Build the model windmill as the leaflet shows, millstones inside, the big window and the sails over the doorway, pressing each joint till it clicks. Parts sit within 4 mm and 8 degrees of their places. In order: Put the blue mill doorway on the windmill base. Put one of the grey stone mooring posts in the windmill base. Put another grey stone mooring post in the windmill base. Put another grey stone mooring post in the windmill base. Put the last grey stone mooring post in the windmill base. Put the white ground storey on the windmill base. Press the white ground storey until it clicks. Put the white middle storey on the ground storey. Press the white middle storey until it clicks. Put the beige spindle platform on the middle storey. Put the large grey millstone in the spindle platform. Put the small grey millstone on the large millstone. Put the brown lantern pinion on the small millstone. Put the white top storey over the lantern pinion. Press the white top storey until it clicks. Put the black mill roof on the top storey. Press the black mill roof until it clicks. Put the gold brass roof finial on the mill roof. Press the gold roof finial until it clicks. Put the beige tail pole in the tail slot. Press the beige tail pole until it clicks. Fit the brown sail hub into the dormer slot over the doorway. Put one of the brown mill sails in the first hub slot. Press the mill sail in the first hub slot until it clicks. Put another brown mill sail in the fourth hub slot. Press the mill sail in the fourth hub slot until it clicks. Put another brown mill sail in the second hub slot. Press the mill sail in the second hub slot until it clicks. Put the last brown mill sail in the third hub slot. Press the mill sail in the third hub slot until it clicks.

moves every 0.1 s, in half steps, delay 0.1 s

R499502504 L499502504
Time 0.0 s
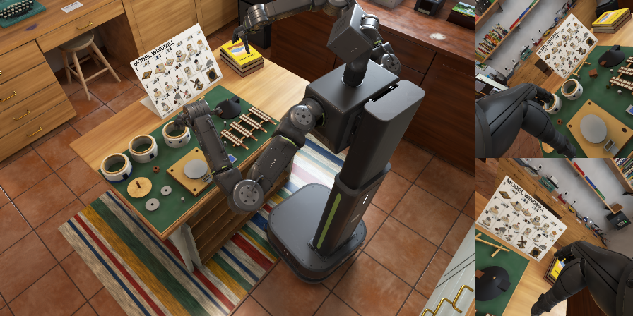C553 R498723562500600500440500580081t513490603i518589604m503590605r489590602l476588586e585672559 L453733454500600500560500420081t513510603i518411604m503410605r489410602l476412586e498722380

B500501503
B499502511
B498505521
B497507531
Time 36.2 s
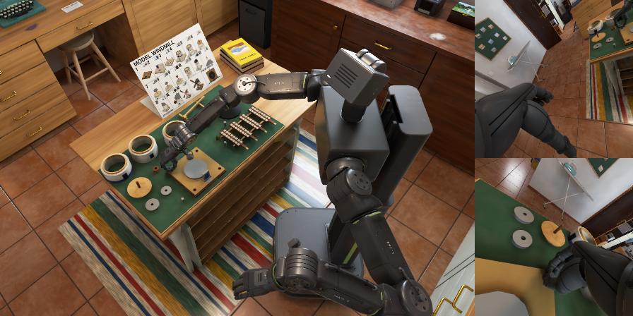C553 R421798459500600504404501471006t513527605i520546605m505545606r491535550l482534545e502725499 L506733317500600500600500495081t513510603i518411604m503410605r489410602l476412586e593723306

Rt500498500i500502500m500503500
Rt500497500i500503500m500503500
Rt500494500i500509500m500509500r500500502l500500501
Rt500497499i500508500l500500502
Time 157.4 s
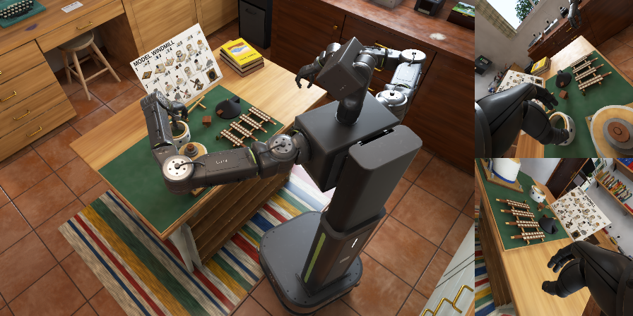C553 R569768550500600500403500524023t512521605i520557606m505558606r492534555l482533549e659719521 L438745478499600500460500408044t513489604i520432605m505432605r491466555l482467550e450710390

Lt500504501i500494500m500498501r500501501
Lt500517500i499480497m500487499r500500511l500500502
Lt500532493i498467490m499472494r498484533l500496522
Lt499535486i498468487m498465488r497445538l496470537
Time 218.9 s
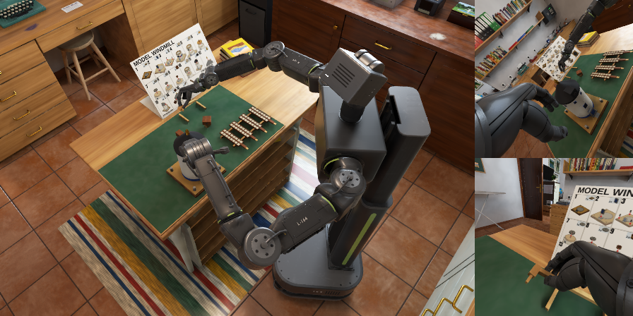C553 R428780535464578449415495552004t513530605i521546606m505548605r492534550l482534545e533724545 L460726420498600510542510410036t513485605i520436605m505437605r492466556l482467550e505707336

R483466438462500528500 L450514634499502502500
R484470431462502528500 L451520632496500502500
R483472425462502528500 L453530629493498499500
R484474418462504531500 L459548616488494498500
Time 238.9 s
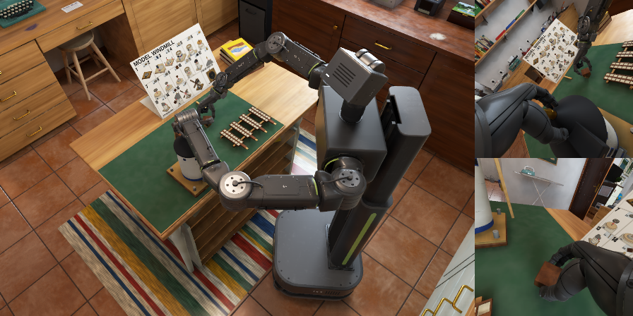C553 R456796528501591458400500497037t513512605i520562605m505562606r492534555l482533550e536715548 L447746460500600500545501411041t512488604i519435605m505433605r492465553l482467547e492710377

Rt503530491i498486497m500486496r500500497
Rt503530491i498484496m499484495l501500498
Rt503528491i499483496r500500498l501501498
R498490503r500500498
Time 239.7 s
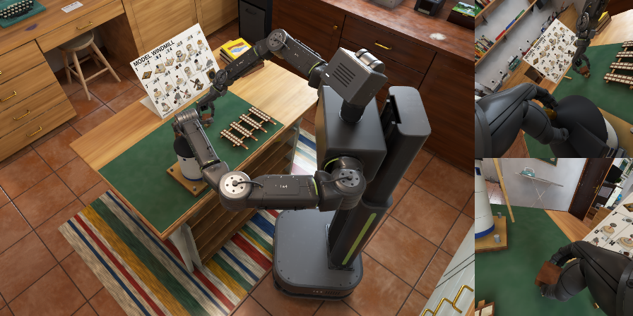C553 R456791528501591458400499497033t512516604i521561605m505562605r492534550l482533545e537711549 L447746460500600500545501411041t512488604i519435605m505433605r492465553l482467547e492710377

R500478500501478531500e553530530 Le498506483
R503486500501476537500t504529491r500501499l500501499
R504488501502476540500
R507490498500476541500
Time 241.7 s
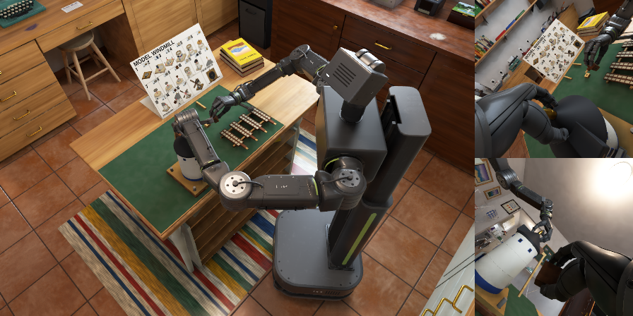C553 R469771507431543441475410464033t513515604i521561605m504561605r491536547l482535543e563737555 L447746460500600500545501411041t512488604i519435605m505433605r492465553l482467547e492711377

R529476390490510541500
R526476380493516538500
R523474375495522532500
R517474370500526526500
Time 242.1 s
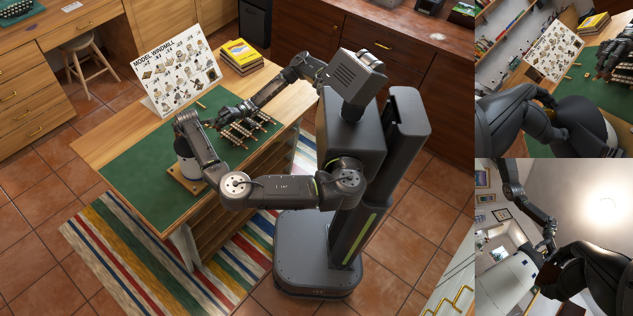C553 R473766488420521444497405469033t512515604i521561605m504561605r491536547l482535543e563744552 L447746460500600500545501411041t512488604i519435605m505433605r492465553l482467547e492711377

R512474369504532521500
R505476371509536515500
R501478380511540509500e512612405
R495480391514542501500e520616385
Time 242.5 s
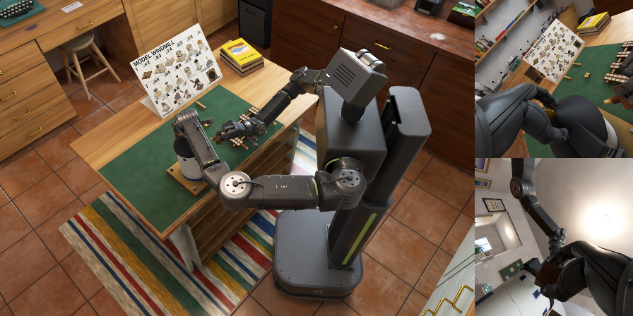C553 R476760466409510460504406467033t512515604i521561605m504561605r491536547l482535543e564759543 L447746460500600500545501411041t512488604i519435605m505433605r492465553l482467547e492711377

R492482404517542498500
R490484420521542493500
R486488435520540491500
R484490446520540488500e525564356
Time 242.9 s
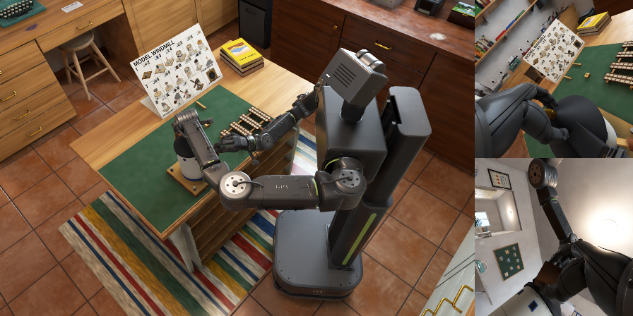C553 R474756449402513485494409459033t512515604i521561605m504561605r491536547l482535543e567777523 L447746460500600500545501411041t512488604i519435605m505433605r492465553l482467547e492711377

R481492457520540488500
R482496465522540485500e481524405
R480500474522538482500e466512424 Lt500491500
R481500482523536480500e452504444
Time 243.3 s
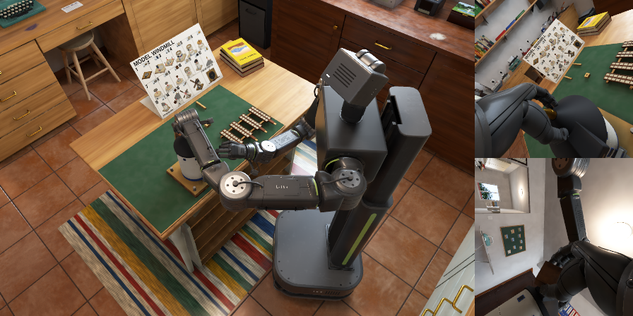C553 R472754441403520511477415452033t512515604i521561605m504561605r491536547l482535543e569786502 L447746460500600500545501411041t512488604i519435605m505433605r492465553l482467547e492711377

R482500491521534481500e448498456
R484500495519530482500e450494463 L496518502
R486502499514524486500e459494468
R488502503510518490500e472496475
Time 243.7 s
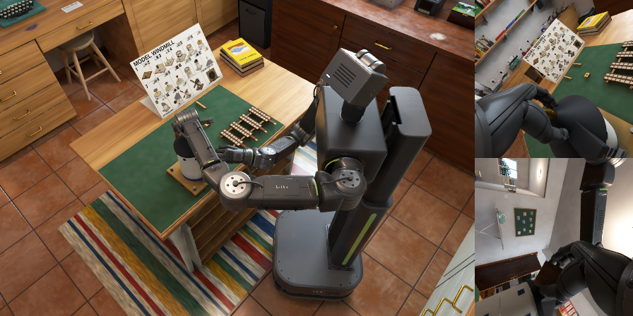C553 R469754440410527533458425449033t512515604i521561605m504561605r491536547l482535543e560786495 L447746460500600500545500411041t512488605i519435605m505433605r492465553l482467547e492710377

hold
R495502503502504497500
hold
hold
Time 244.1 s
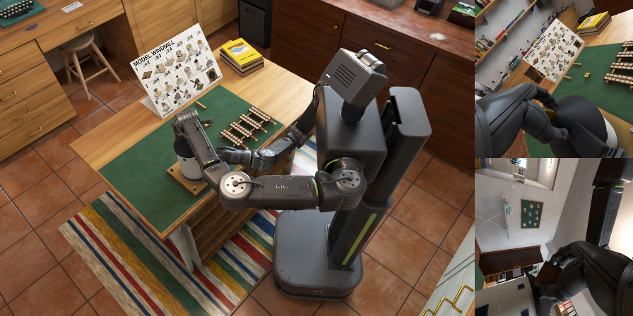C553 R468754440414529542451429449033t512515604i521561605m504561605r491536547l482535543e557785493 L447746460500600500545500411041t512488605i519435605m505433605r492465553l482467547e492710377

R498504503
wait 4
R498502503
hold
hold
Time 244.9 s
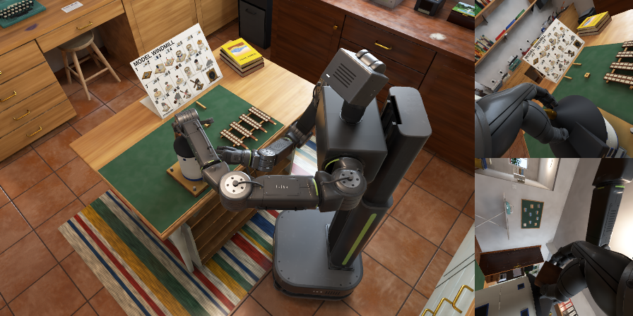C553 R468754440414530542451429449033t512515604i521561605m504561605r491536547l482535543e557785493 L447746460500600500545500411041t512488605i519435605m505433605r492465553l482467547e492710377

R496504502
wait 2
R496504502502500501500e493498499
R493504502506500502500e485494506
R491506505508500503500e480492512
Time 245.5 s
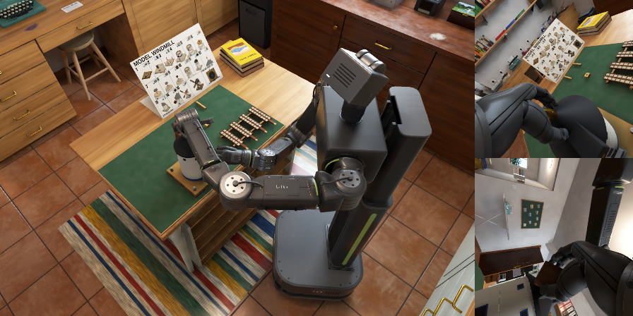C553 R468754440414529542451429449033t512515604i521561605m504561605r491536547l482535543e556785493 L447746460500600500545500411041t512488605i519435605m505433605r492465553l482467547e492710377

R489506507508500503500e479492514
R491506505 Lt502490499i500505500
hold
R495504503
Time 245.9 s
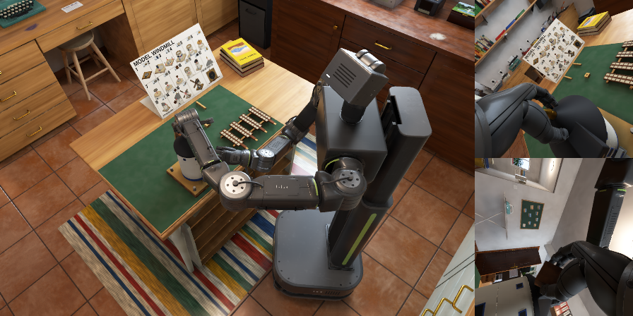C553 R467754440413526543453431446033t512515604i521561605m504561605r491536547l482535543e553784496 L447746460500600500545500411041t512488605i519435605m505433605r492465553l482467547e492710377

hold
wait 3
R495502506498500499500e492498497
R494502508497500498500t503529491i497483496m501485495e486494502
R488502511e481492508
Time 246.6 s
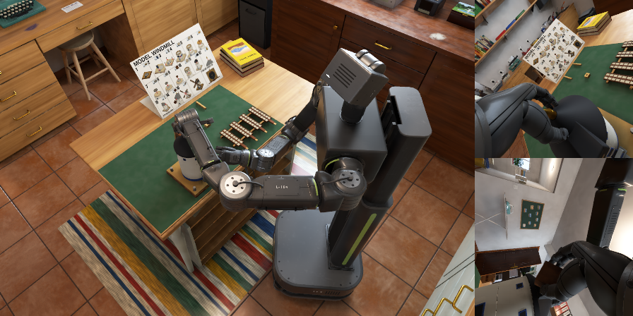C553 R467754440413526543453431446033t512515604i521561605m504561605r491536547l482535543e553783497 L447746460500600500545501411041t512488604i520435605m505433605r492465553l482467547e492711377

R486504512497500498500e481490508
R488504511
hold
hold
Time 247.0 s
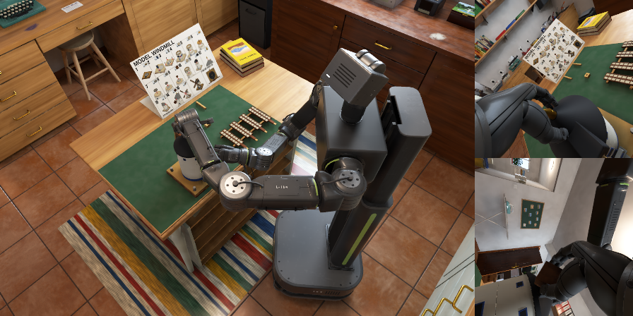C553 R466753442414527542452430447033t513515604i519562606m507561605r491536547l482535543e550782500 L447746460500600500545501411041t512488604i520435605m505433605r492465553l482467547e492710377

hold
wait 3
R495504503t503531490i499482495 L497518500t501491499
hold
R492504507504502501500 L498520499
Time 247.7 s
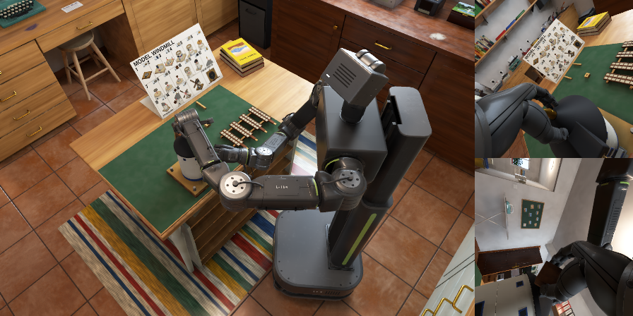C553 R466753442414527542452430447033t513515604i519562606m507561605r491536547l482535543e550781500 L447746460500600500545501411041t512487604i520435605m505433605r492465553l482467547e492710377

R492506507506502502500
R487506510506502502500 L498520499
R484506513504502501500 L501522498
R483504515t504532489m498485494
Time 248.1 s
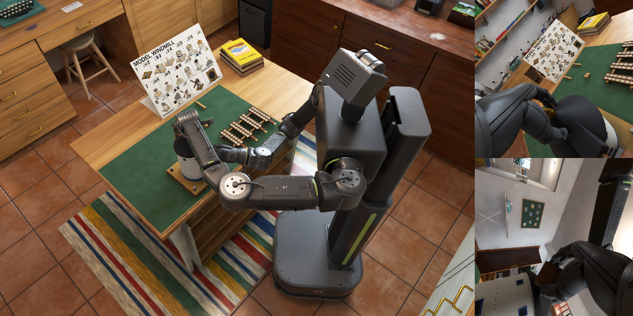C553 R465754443414525544452431446033t513515604i520561606m507561605r491536547l482535543e549781500 L447746460499600501545501411041t512487604i520434605m505432605r492465553l482467547e492711377

R479504519 Lt501491499i500506499m501506499
hold
hold
hold
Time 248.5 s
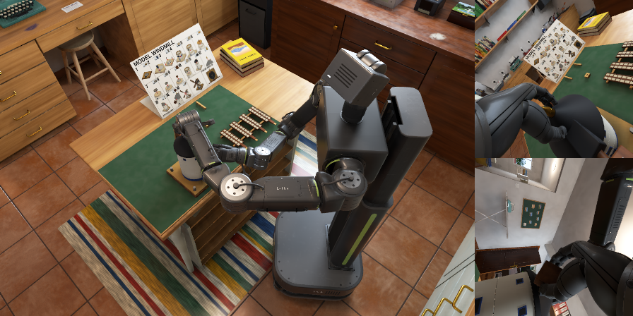C553 R464754443414525544452432445033t515515604i520561605m507560605r491536547l482535543e549781501 L448746459499600501545502411041t512483604i520431605m504429605r492465553l482467547e492711376

R488506508 L496520505
R495506503 L493520505
R498506499 L492518507
R502504497
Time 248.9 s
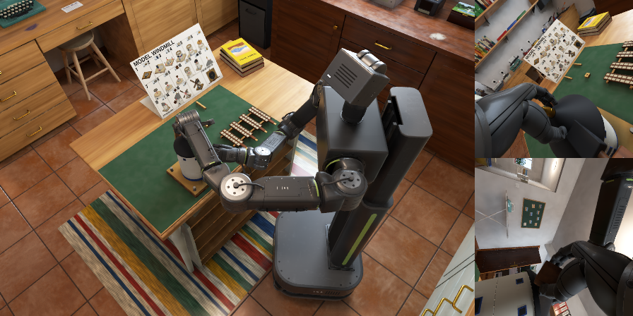C553 R464754443414525545452432445033t514515604i520561605m507560605r491536547l482535543e549781501 L447747460499600501545501411041t512485604i520432605m505430605r492465553l482467547e492711377

R502504497 L495516506t501491499i500505500m500506500
R501504498500500500500
R501504498
hold
hold
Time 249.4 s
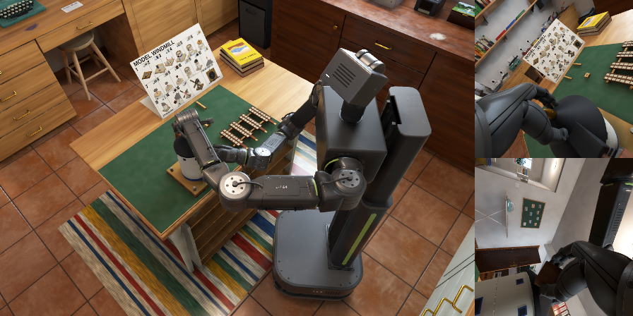C553 R465754443414524545452432445033t513515604i519561605m507560605r491536547l482535543e549781500 L447746460499600500545501411041t512487604i520435605m505433605r492465553l482467547e492711377

L496518502
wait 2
R500504500500500500500t502517496i499491498m499492497
R500504500500500503500t500499500i500499500m500499500
Ri500501500m500501500
Rt500499500i500502500m500501500
R499506502t500499500i500502500m500502500
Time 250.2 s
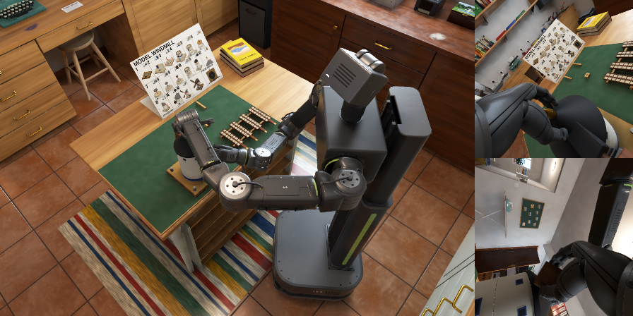C553 R465754443414523545453431444037t513513604i519562606m507562605r491536547l482535543e549781500 L447746460499600501545501411041t512487604i520434605m505432605r492465553l482467547e492711377

Rt500499500i500502500m500502500
Rt500493500i500507500m500509500r500499503l500499503
Rt500495500i500506500m499507500
Rt500497500r500498506l501498505
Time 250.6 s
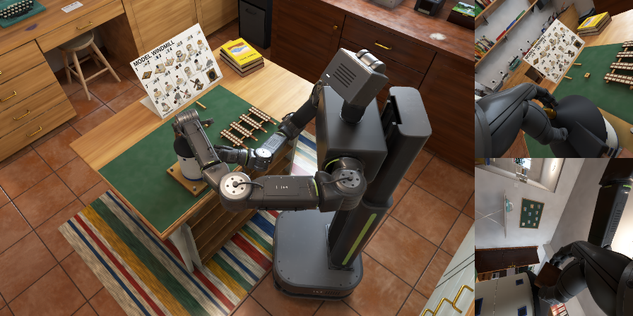C553 R465754443414523545453431445047t513509604i519568606m507568605r491535548l482535544e549781500 L447746460499600501545501411041t512487604i520434605m505432605r492465553l482467547e492711377

R500504500t500499500i500502500m499502500r500500503l500499503
R517504482t500494500i500507500m499507500r500500502l500500502
R532504469498498499500t500493500i500508500m499508500r500500502l500500501
R535502469489492494500l500500501
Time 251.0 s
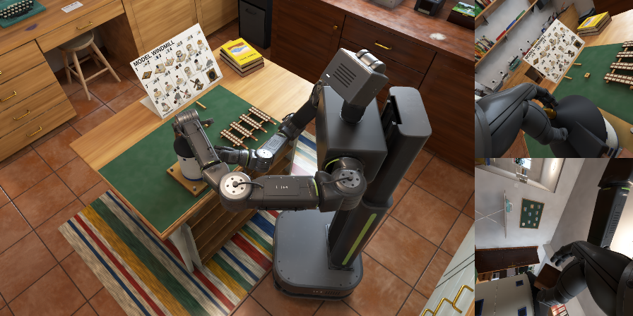C553 R467754441414523545453431445058t513504605i519574606m506574605r492535552l482534548e550781500 L447746460499600501545501411041t512487604i520434605m505432605r492465553l482467547e492711377

R527502478479482491500t500505500i500497500m500495500r500499503l501499502
R520502491473474489500t500505500i500497500m500495500
R518502497470470486500t500505500i500497500m500495500
R519502502470466483500t500503500i500497500m500497500
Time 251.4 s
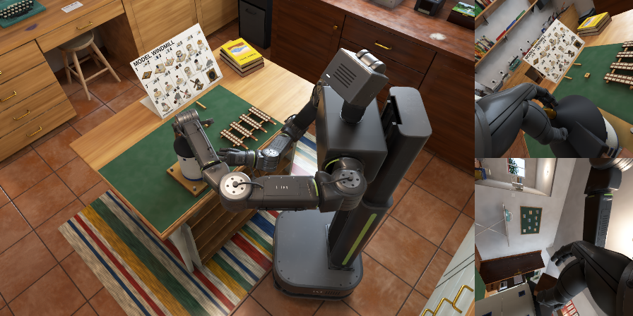C553 R472754436411532532455427448056t513505605i519574606m505573605r492533555l482533550e552783499 L447746460499600501545501411041t512487604i520434605m505432605r492465553l482467547e492711377

R519502508471464485500m500498500
R520504513472462483500i500497500
R522506517474462484500t500508500i500498500m500496500r500500499
R521508525477462484500t500501500i500499500m500499500r500501500
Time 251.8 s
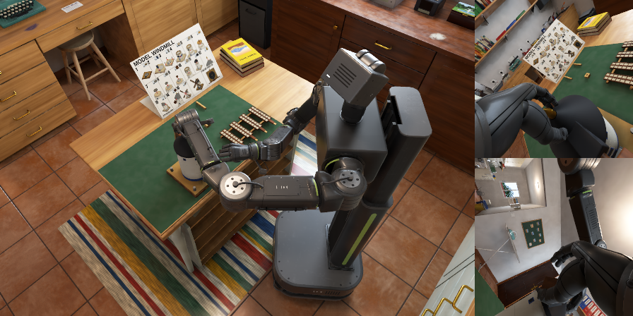C553 R476754436410544506459423451051t513508605i519571606m505571605r492533556l482532550e555781508 L447746460499600501545501411041t512487604i520434605m505432605r492465553l482467547e492711377

R522510530480460484500t500499500m500501500
R521512537481458482500
R521516545484458482500m500501500e510432606
R519520553488456480500e507410613
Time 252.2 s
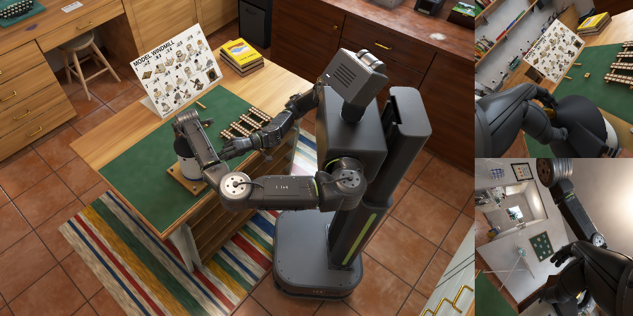C553 R481756440417551480463421452049t513509605i519571606m505571605r492534555l482533550e558774524 L447746460499600501545501411041t512487604i520434605m505432605r492465553l482467547e492711377

R519524563491456480500e509392614
R516528577493458477500e518382606
R513534590497458475500e527382591
R508540606501460473500e537390573
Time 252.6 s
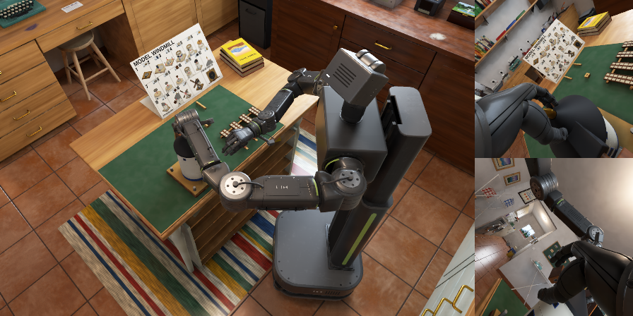C553 R485759450431559457467422447050t513508605i519571606m505571605r492534555l482533550e561757544 L447746460499600501545501411041t512487604i520434605m505432605r492465553l482467547e492711377

R502550617507464469500e540410555
R497558626512468466500
R492564629514474463500e526448526
R485566631518480461500e513456518
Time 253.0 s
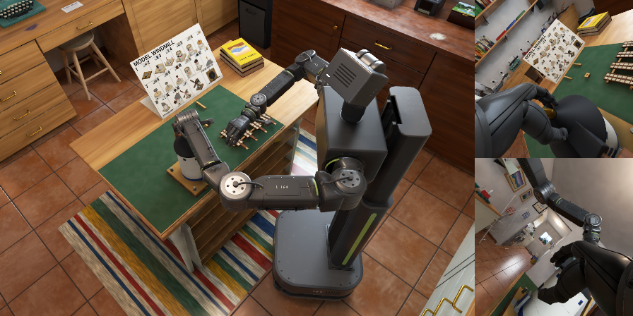C553 R487767468453571447466430437050t513508605i519571606m505571605r492534555l482533550e568741554 L447746460499600501545501411041t512487604i520434605m505432605r492465553l482467547e492711377

R479568629521486461500
R475570621525494459500
R474570612528500458500
R473566598530506460500
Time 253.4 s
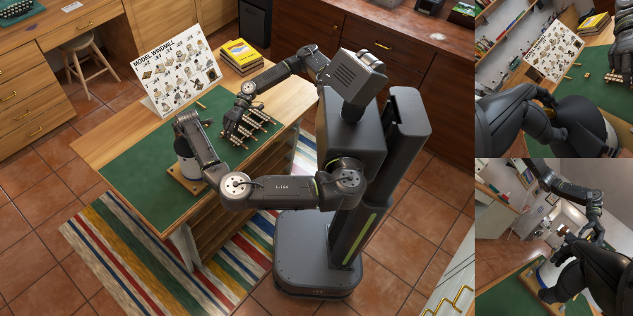C553 R486776487473583451458444428050t513508605i519571606m505571605r492534555l482533550e569736556 L447746460499600501545501411041t512487604i520434605m505432605r492465553l482467547e492711377

R474562584530508460500
R475556567530512462500
R478552554532514464500
R482546539532516467500 Lt500489499
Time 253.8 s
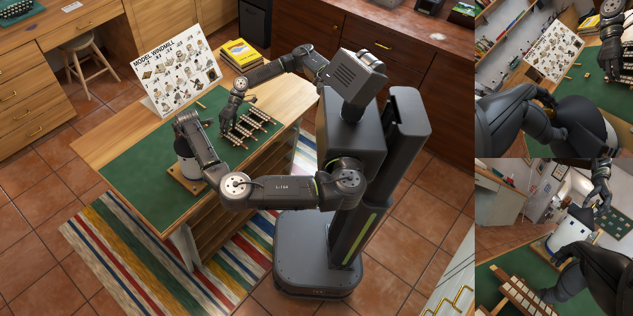C553 R483788503495595468443471423050t513508605i519571606m505571605r492534555l482533550e564735556 L447746460499600501545501411041t512487604i520434605m505432605r492465553l482467547e492711377

R484542526531516468500
R488532516526514474500
R490524510519512482500
hold
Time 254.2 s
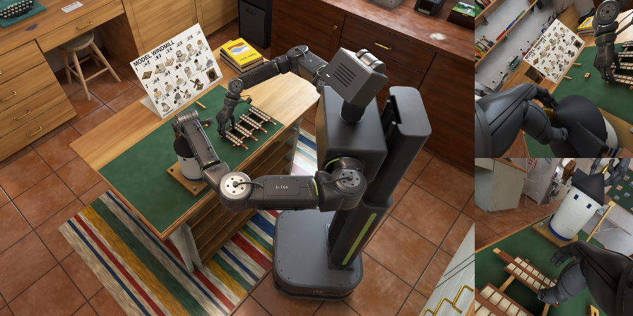C553 R481794507510598484434495425050t513508605i519571606m505571605r492534555l482533550e558735554 L447746460499600501545501411041t512487604i520434605m505432605r492465553l482467547e492711377

R496508505505504497500
R498506503
hold
hold
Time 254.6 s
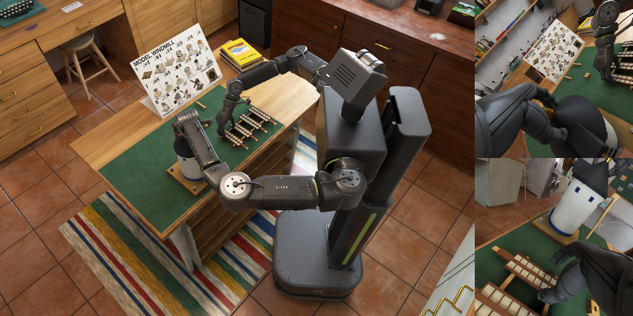C553 R481795508512598487432499427050t513508605i519571606m505571605r492534555l482533550e557735554 L447746460499600501545501411041t512487604i520434605m505432605r492465553l482467547e492711377

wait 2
R498520503500500497500
R498534503t500503500i500499500m500497500
R499544502t500505500i500496500m500495500
R499542502m500495500
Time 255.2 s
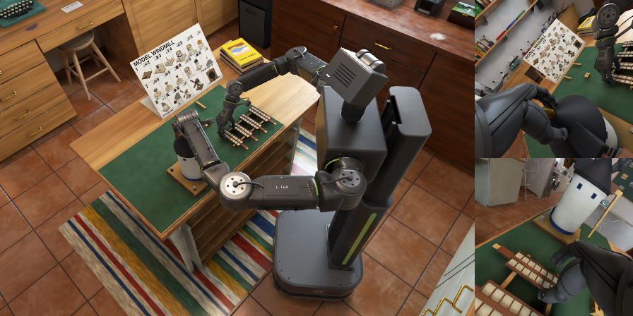C553 R481798508513598487432500427047t513510605i519570606m505569605r492534555l482533550e557736554 L447746460499600501545501411041t512487604i520434605m505432605r492465553l482467547e492711377

R498530503t500504500i501496500m500495500
Rt500504500i501495500m500495500
Rt500504500i500495500m500495500
Rt500504500i500494500m500495500
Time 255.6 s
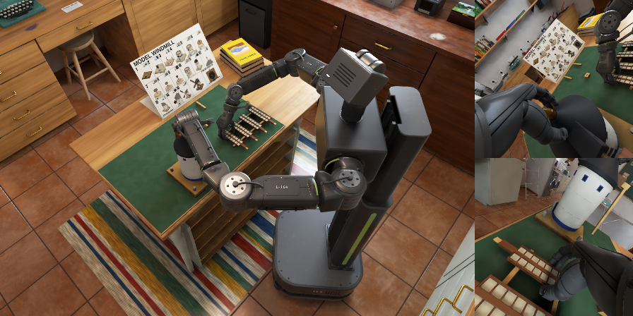C553 R482802508513598487432500427036t513515605i520564606m505563605r492534555l482533550e556738553 L447746460499600501545501411041t512487604i520434605m505432605r492465553l482467547e492711377

Rt500499500i500494500m500499500
hold
Rt500510498i499496499m500495498r500500499
R496504502498500499500t501521495i499493498m500491497r500500497l500500498
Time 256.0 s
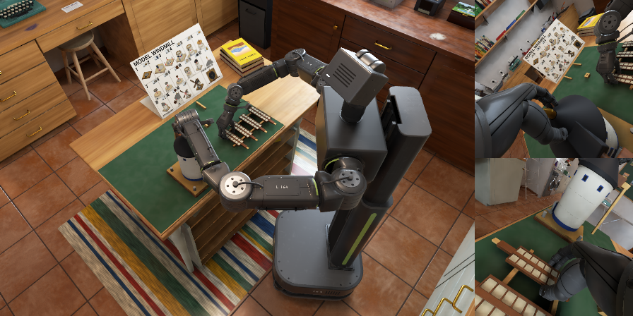C553 R482802508513598487432500427034t513513605i520560606m505561606r492534555l482533550e556738553 L447746460499600501545501411041t512487604i520434605m505432605r492465553l482467547e492711377

Rt502527493i498490497m500488496
Ri499489497l501500498
Ri499487497m499487496r500500498l501501498
Rr500500498
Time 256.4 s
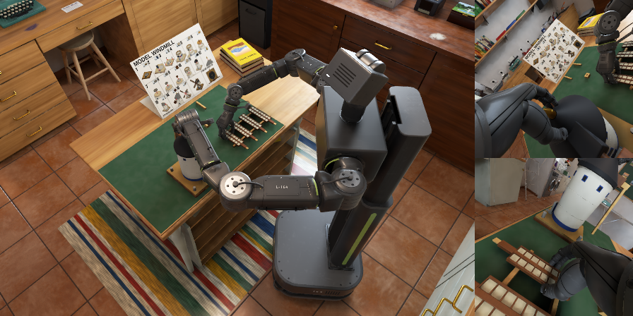C553 R482802508514598487432500427031t513517604i520560605m506560605r492534553l482533548e556738553 L447746460499600501545501411041t512487604i520434605m505432605r492465553l482467547e492711377

R496492505r500500498l500500498
R496466505
R495450503495504496500t503525493i498488497m500488496r500500498l500500498e507468513
R495452503483510489500
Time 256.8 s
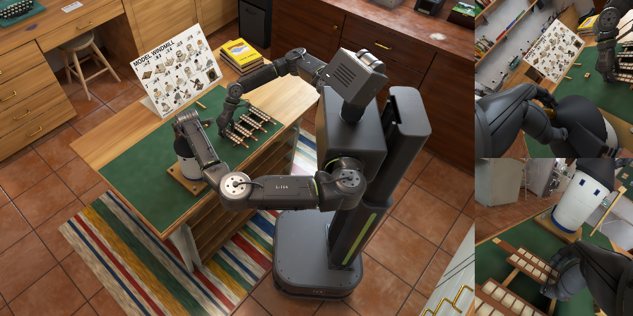C553 R482798508514598487431500427030t513516605i520559606m505560605r492534551l482533546e556737553 L447746460499600501545501411041t512487604i520434605m505432605r492465553l482467547e492711377

R494462501474516482500
R492472497466518478500r500501498l500501499
R492474491466518475500
R491476485464518474500
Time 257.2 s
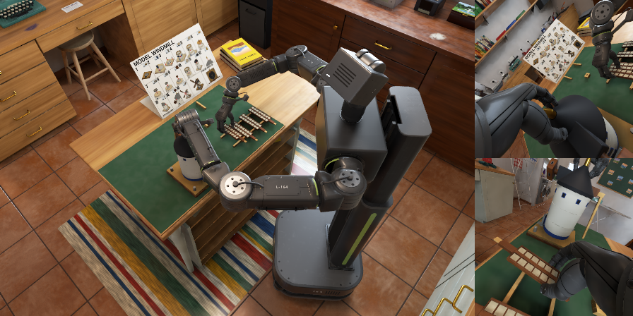C553 R482791507521593471425496434031t513516605i520560606m505559605r492535548l482534544e556735554 L447746460499600501545501411041t512487604i520434605m505432605r492465553l482467547e492711377

R493478479464516471500
R493480474464514471500
R492482468465512470500
R493482461467512468500
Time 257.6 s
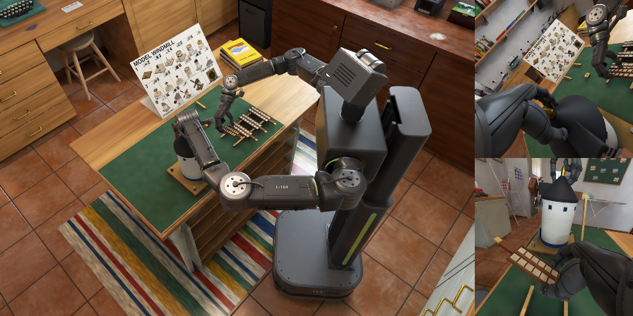C553 R481785502532580450419496442031t513516605i520560606m505559605r492535548l482534544e555737553 L447746460499600501545501411041t512487604i520434605m505432605r492465553l482467547e492711377

R494486459469510465500
R495490455470508463500
R495494452472506462500
R494498447472506462500
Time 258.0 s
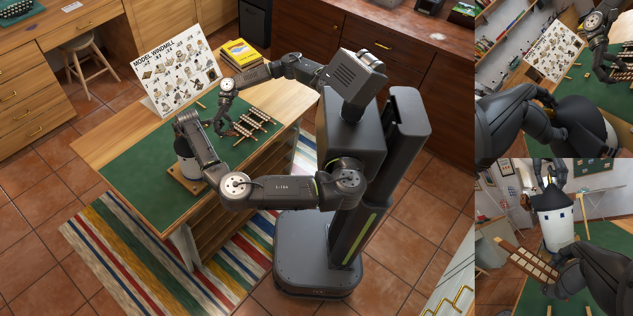C553 R481782493543562434415502447031t513516605i520560606m505559605r492535548l482534544e551740550 L447746460499600501545501411041t512487604i520434605m505432605r492465553l482467547e492711377

R495500445474504459500
R496504443477504458500e475516480
R498508445481502457500e473514479
R498512445484502456500e475514477
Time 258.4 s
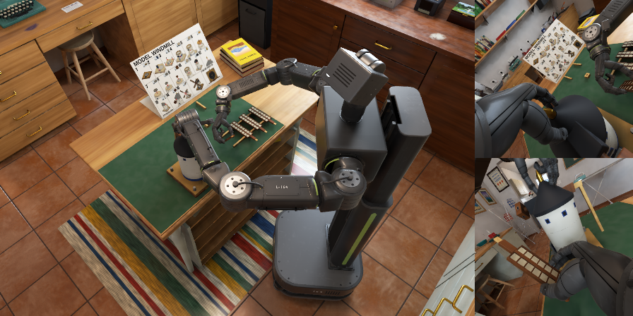C553 R481780483553539425416515448031t513516605i520560606m505559605r492535548l482534544e547744546 L447746460499600501545501411041t512487604i520434605m505432605r492465553l482467547e492711377

R498514448485502455500t501525493i499488497r499501499l500501499e473516476
R499516450488500454500
R498516455492500453500
R497514459496500453500
